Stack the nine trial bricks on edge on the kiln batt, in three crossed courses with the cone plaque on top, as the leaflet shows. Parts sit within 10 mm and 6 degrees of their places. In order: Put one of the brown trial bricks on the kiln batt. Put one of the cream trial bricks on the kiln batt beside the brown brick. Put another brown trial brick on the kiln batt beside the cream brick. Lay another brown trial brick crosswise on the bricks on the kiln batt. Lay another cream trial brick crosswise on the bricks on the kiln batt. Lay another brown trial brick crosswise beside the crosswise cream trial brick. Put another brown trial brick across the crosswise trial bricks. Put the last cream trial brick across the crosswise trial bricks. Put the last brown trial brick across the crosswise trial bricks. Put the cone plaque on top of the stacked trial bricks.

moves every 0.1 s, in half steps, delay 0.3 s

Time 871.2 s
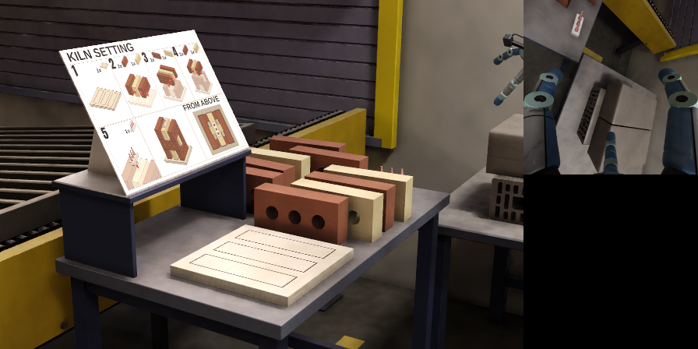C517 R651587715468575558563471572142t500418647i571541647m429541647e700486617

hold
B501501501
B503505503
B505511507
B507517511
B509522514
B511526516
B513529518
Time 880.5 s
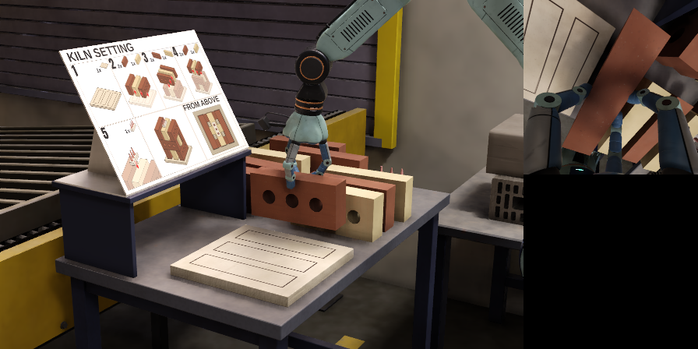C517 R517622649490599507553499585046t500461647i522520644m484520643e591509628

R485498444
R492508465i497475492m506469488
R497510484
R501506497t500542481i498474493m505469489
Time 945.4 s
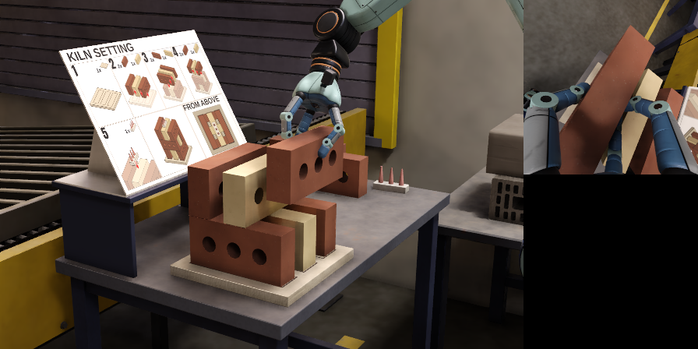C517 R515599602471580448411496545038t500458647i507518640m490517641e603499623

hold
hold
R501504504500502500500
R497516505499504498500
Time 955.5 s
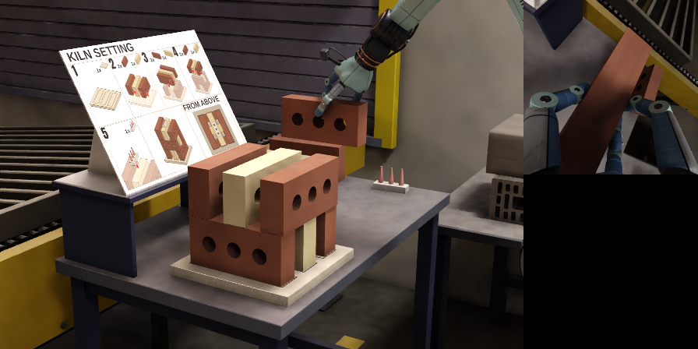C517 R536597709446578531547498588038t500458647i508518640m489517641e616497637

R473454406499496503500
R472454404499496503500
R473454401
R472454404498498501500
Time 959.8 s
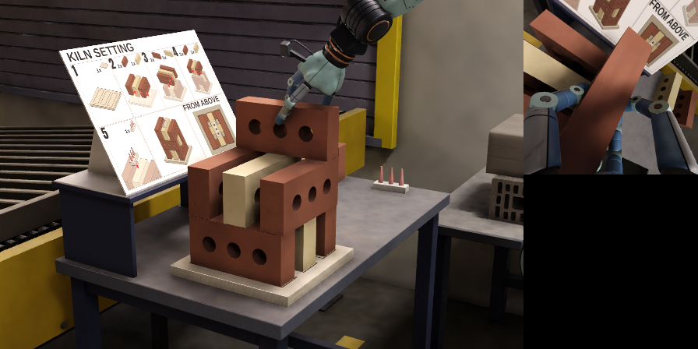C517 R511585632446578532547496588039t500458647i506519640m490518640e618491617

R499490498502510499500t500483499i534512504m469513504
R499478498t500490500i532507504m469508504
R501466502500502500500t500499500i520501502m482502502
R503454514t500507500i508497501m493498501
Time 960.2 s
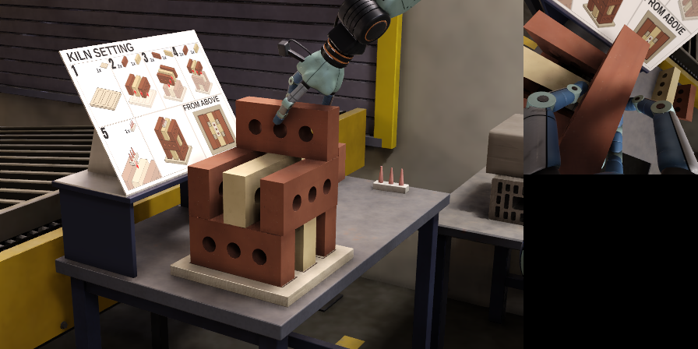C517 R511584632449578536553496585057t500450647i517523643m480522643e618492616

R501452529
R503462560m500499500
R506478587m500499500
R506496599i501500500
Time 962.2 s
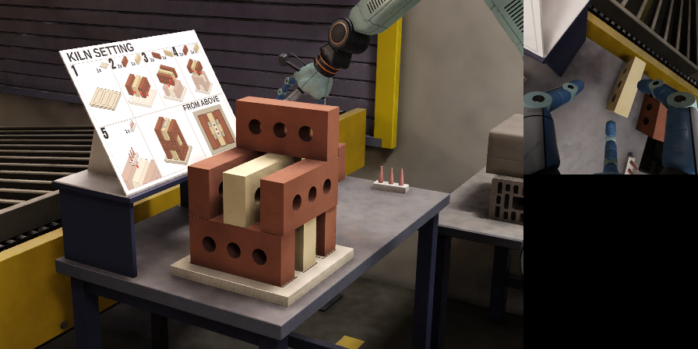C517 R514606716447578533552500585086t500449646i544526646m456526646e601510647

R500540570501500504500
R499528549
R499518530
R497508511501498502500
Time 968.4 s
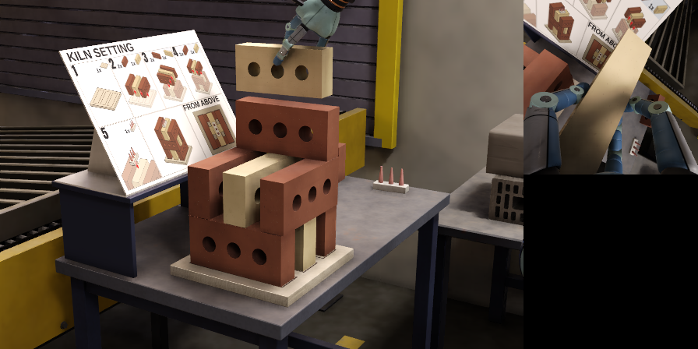C517 R510558660444577531544496590037t500458647i506518640m490516641e627489619

R478480396
R476492398
R480510401498500501500
R483526406
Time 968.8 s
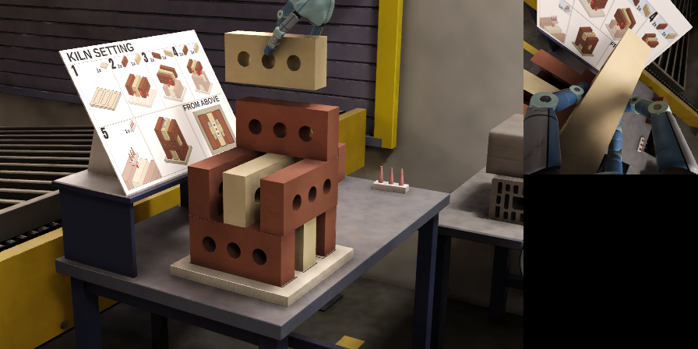C517 R504552636444576533545495589037t500458647i506518640m490516641e625489617

R491550423
R497568442498500501500
R504576461
R504568475
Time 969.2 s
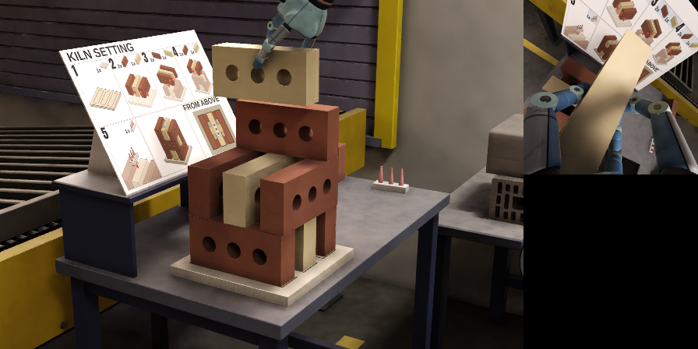C517 R500559619444576533545495589037t500458647i506518640m490516641e618491614

R506546487
R507526496
R506506500
hold
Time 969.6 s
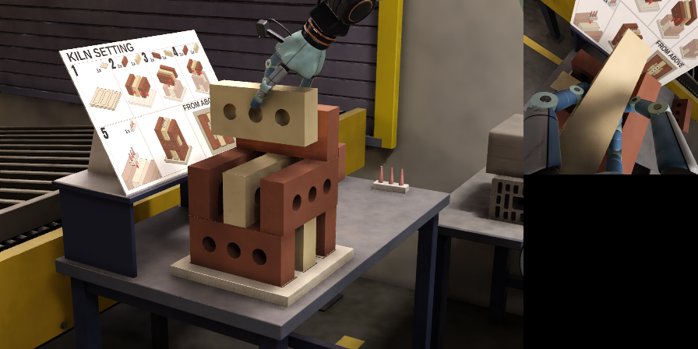C517 R499575613444576533546495589037t500458647i506518640m490516641e612494612

hold
R506502498501500502500
R506514500503500503500
R507518502
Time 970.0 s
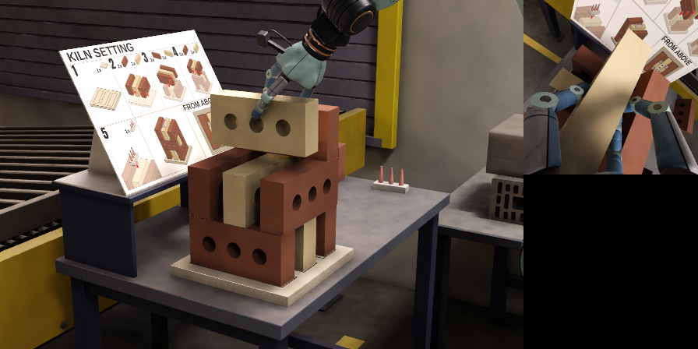C517 R499577614444576533546495589037t500458647i506518640m490516641e611494611

R509516503
R508512506
R508510504
R504504501
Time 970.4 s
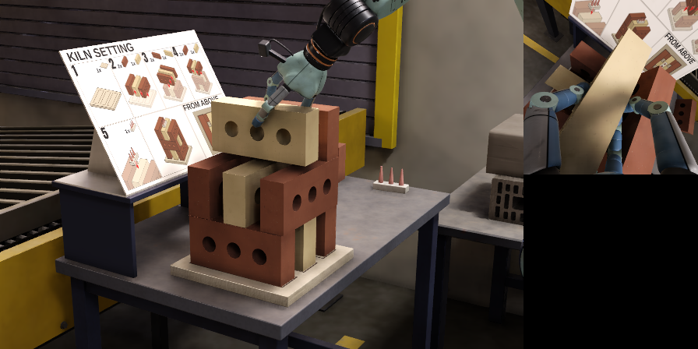C517 R500583614444575534546494589037t500458647i506518640m490516641e610495611

R504498499
hold
hold
R500506500t500521495i492491494m510490494
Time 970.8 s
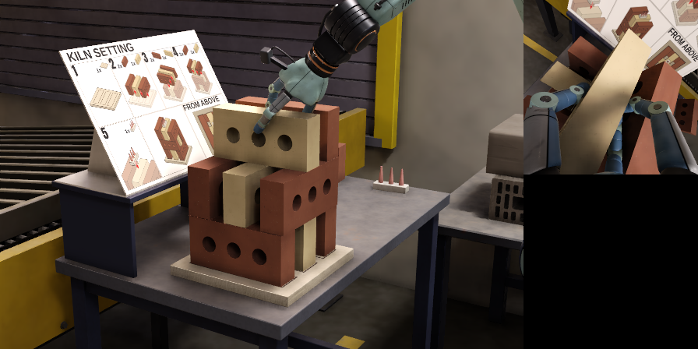C517 R500585615443575534546494589037t500458647i506518640m490516640e609495611

R500508500500502500500t500499500i499500500m501500500
Rt500498500i502501500m498500500
R500504500t500496500i504501501m495501501
R498498501501506497500t500490500i518507503m481507503
R500494500t500484500i535513505m466512505
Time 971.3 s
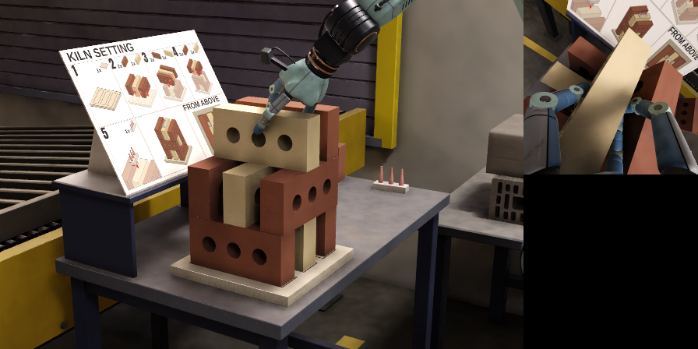C517 R500585615444575534547495588040t500456647i506520640m491518640e608495611

R501480497500506500500t500490500i535508505m465512504
R504462499501508502500t500499500i522501503m479507502
R503446503501506504500t500507500i508497501m487501500
R499436511t500506500i502497501m498497501
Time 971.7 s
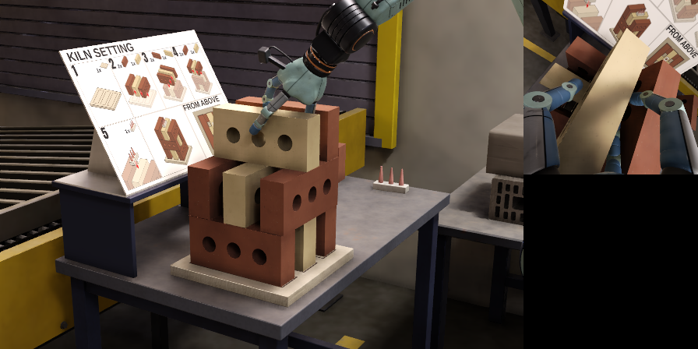C517 R500583615446575537550494586084t500442647i535529645m462527646e608495611

R502436531m502497501
R508446554m505498501
R516464579
R522482596m502501500
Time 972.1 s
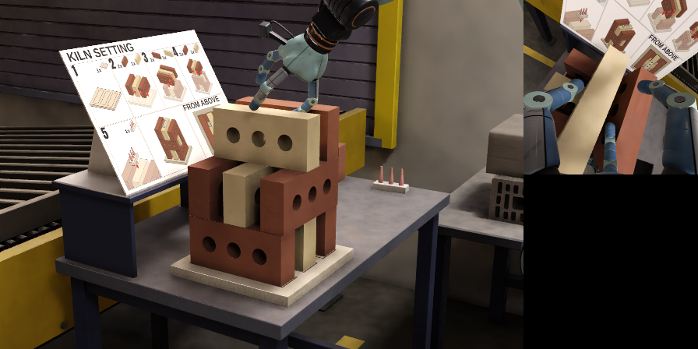C517 R501570618445574539553495585088t500449647i544526647m453525647e614493612

R524500602498498501500
R525514601
R525524599500498500500
R524530597499498498500
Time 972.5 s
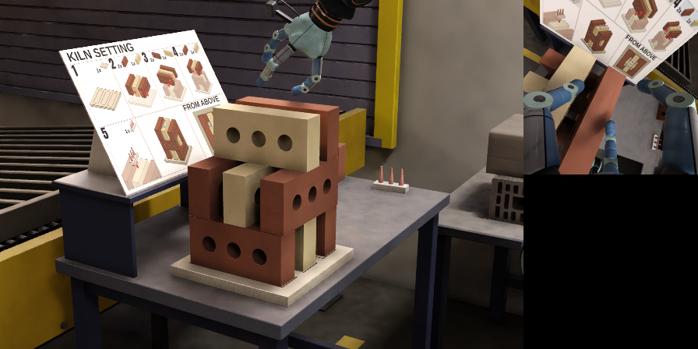C517 R505566637445575537552495585086t500449647i544526647m456525647e621490617

R524532595497498499500
R524534595498498501500
R524538595
R524540595500500500500
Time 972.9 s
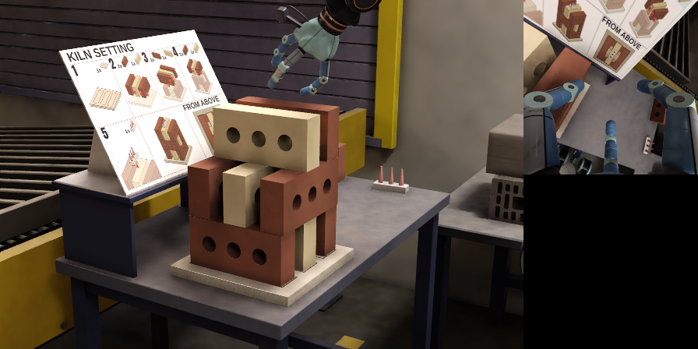C517 R511572658445576535550497586086t500449647i544526647m456526647e623490620

R523538594
R524538595499500498500
R524538595
R524540597
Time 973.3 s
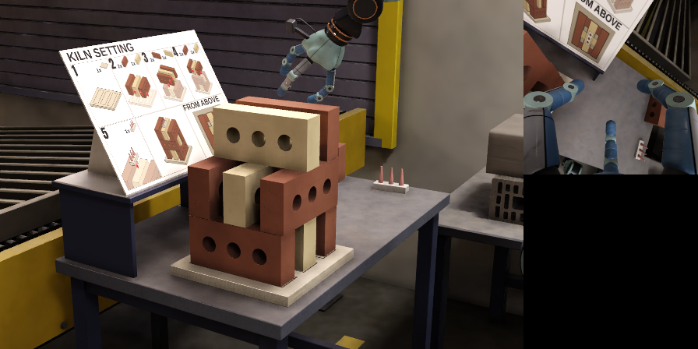C517 R517582681444576534549498587086t500449647i544526647m456526647e620492625

R525540595502502499500
R525540593
R525542595
R525542595
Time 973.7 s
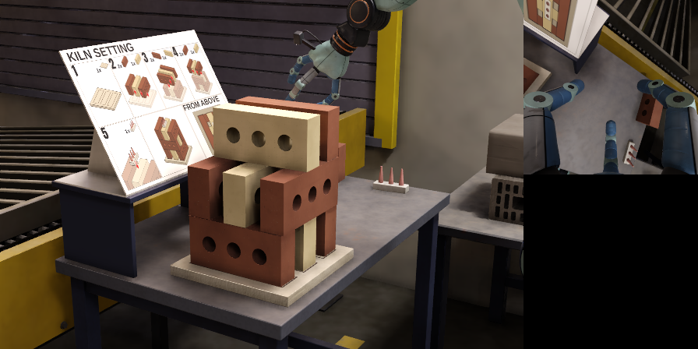C517 R522589699445577533550498587086t500449647i544526647m456526647e615496633

R525540593500500500500
R525540593
R522540592501500502500
R523540594501498502500
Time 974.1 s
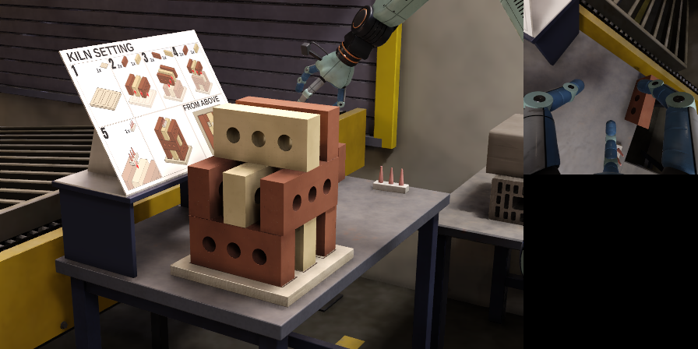C517 R528599722445577533549498587086t500449647i544526647m456526647e610503645

R523540594501498502500
R523542594
R523542594501498502500
R522540592
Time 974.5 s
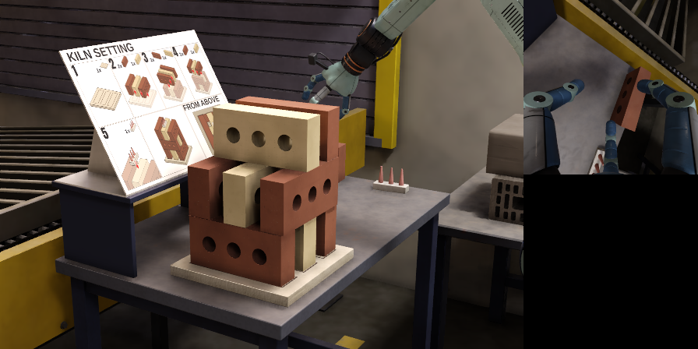C517 R534608743444576532548499588086t500449647i544526647m456526647e608513659

R520536584501500502500
R518530572501500504500
R513522552
R509514533
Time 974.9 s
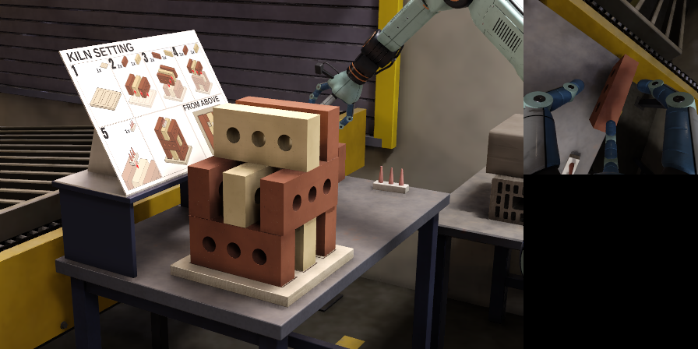C517 R538616760443576531547500588086t500449647i544526647m456526647e607527672

R503506514
hold
hold
R492516503
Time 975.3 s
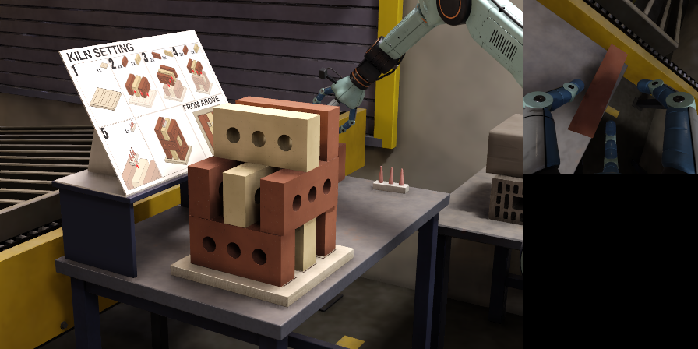C517 R540619768442575531547500588086t500449647i544526647m456526647e608533678

R485534505
R480552509
R478560510
R480562509
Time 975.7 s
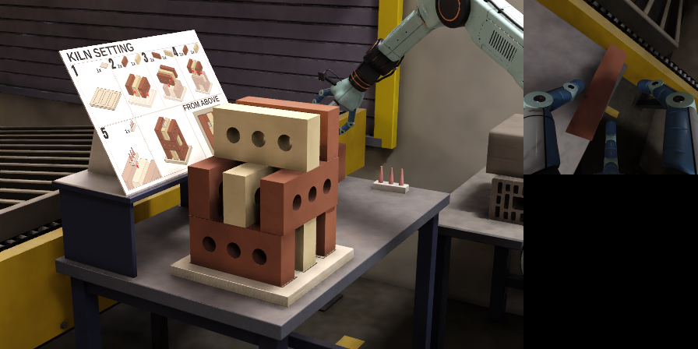C517 R538624769442575531547500588086t500449647i544526647m456526647e607536679

R482558510
R485546507
R489532506
R494516502
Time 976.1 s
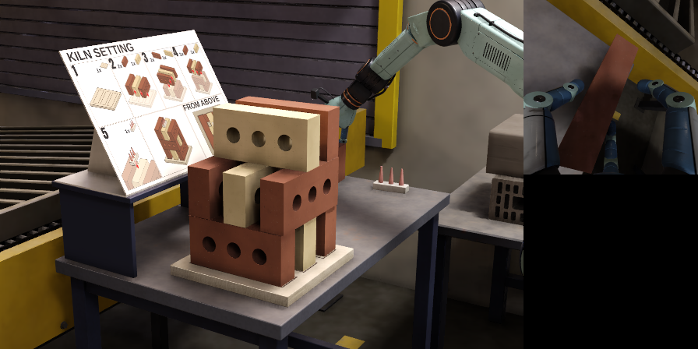C517 R534637771442575531547500588086t500449647i544526647m456526647e604548683

hold
hold
hold
Rt500512500i490494500m510494500
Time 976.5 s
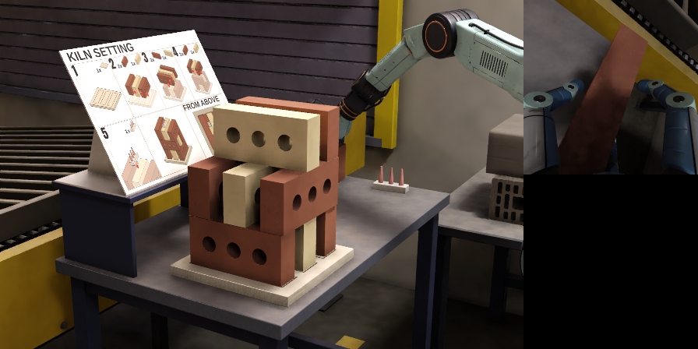C517 R533640772442575532547500588086t500449647i544526647m456526647e603552684

hold
Rt500512500i490494500m510494500
Rt500499500i489493500m511493500
Ri499499500m511493500
Rt500515496i487491495m514491495
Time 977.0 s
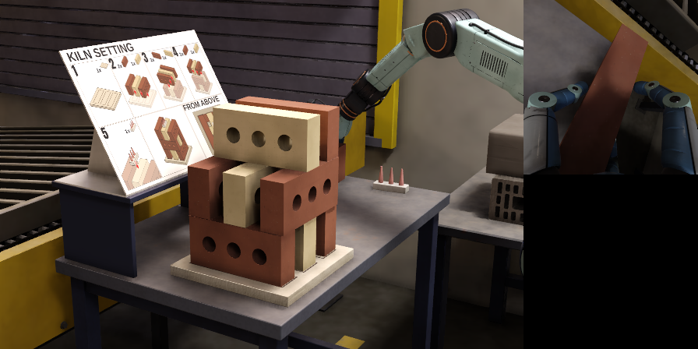C517 R533640772442575531547500588068t500457647i536521647m464521647e603552684

Rt500531490i474483487m524484487
Rt500539485i463478477m535478476
R501496502500498500500i470478481m529477480
R501488502500492500500t500540484i479476485m521475484
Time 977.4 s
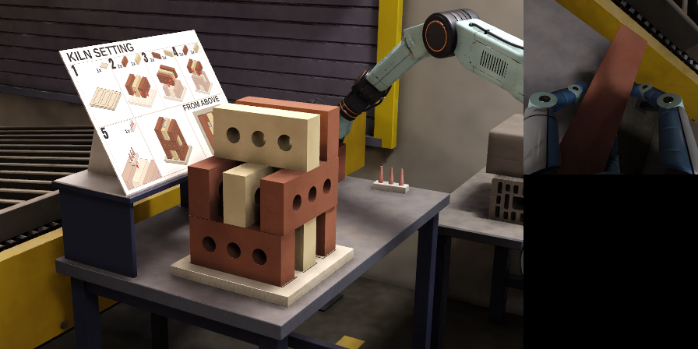C517 R533640772442575532547500588055t500457647i528518646m474518646e603552684

R501478502500486500500t500539485i488476490m512475489
R501464502500486500500t500539484i490475490
R498440494501490502500i493475490m512475488
R498418482501494502500t500540484i484479484m521480483
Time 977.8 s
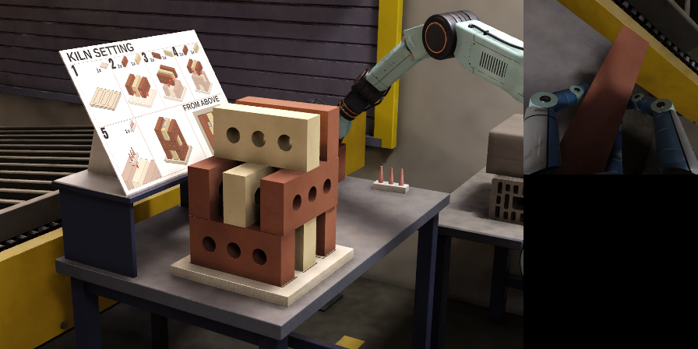C517 R533640772441575528543500590039t500458646i510518640m488517641e603553685

R497404459
R494406437501500502500
R488414420499500504500
R485426412499500504500i487478487m517479486
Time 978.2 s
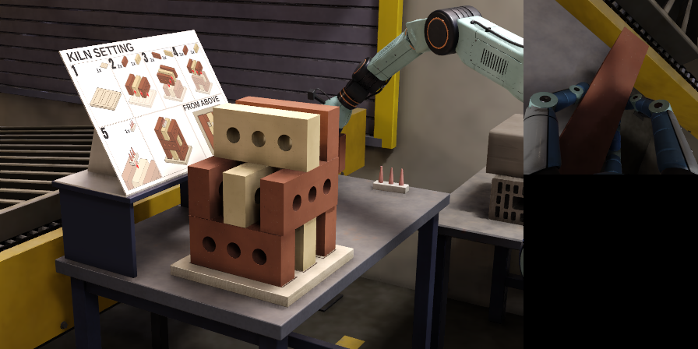C517 R532629769439575525537499593039t500458647i509518641m488517642e604543681

R485430410502502506500
R486432408502502506500
R487430405503502508500
R485432406505504509500
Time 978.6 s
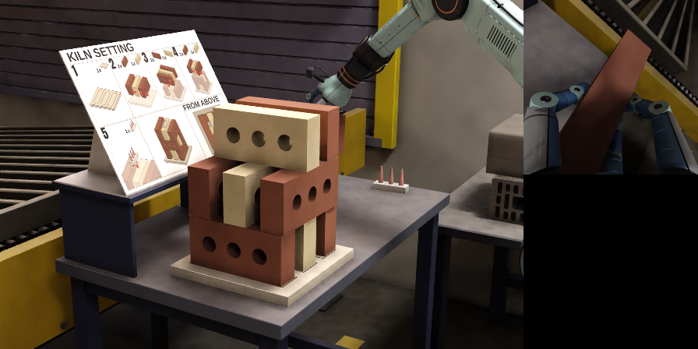C517 R528613752438574526537499593037t500458647i506518640m490517641e605523668

R485434406506504511500
R485436406506506511500
R485436406506506511500
R485438406505506509500
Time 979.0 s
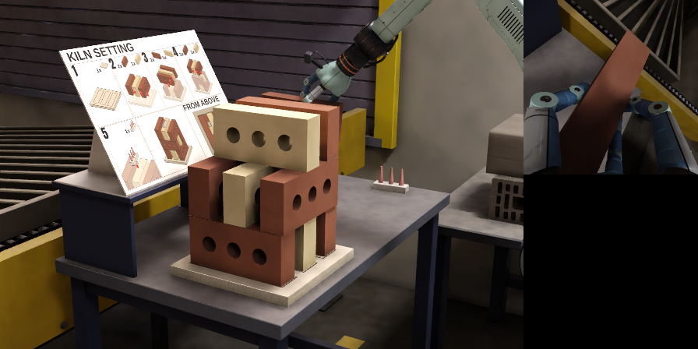C517 R524600733434569531540497591037t500458647i506518640m490517641e608508652

R487438405504508507500
R485438406504508505500
R483438406503506501500
R483440406501506497500
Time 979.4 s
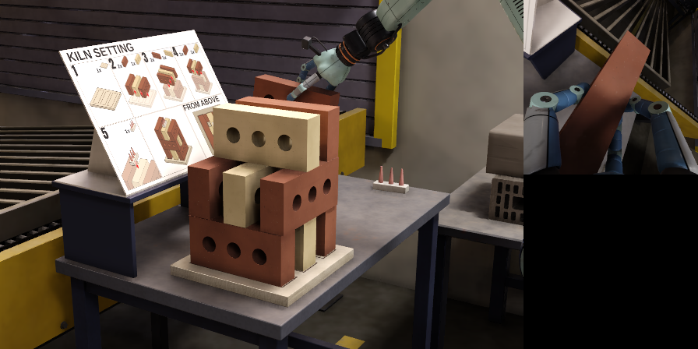C517 R519587713432562539545494589037t500458647i506518640m490517641e614498637

R481440405499506498500
R480440403496504495500
R478440404494502494500
R476440403493498492500
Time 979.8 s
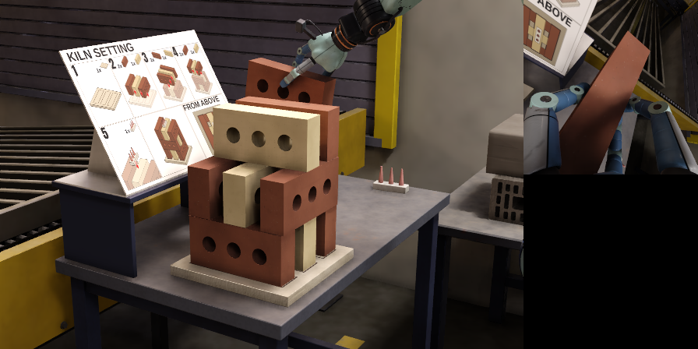C517 R515575693435562545551491586037t500458647i506518640m490516641e621492625

R475440407491496492500
R475438405490494495500
R475442405492494494500
R473448406492494494500
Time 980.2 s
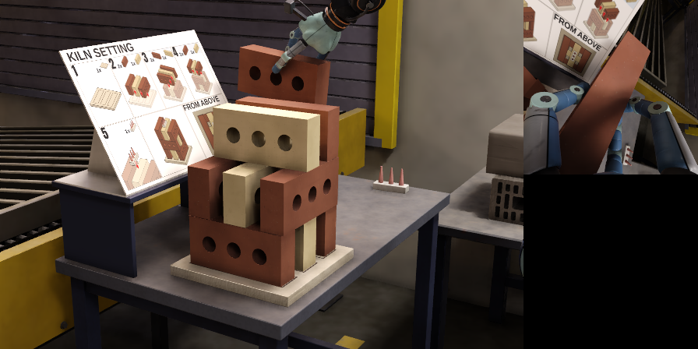C517 R510564673440567543551491585037t500458647i505518640m490516641e625490620

R470458403492494496500
R468468399493494498500
R470478396495496497500
R470484396496498499500
